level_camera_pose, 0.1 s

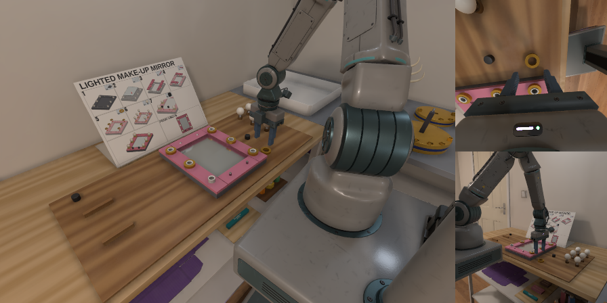R 128 461 712, -1 100 0, 67 1 -75, 53. Base. Camera 534, 0 59 81, 100 0 0
R532615428499600500567501425053 B500500500

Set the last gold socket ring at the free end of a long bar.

R535620430500600500569500428053
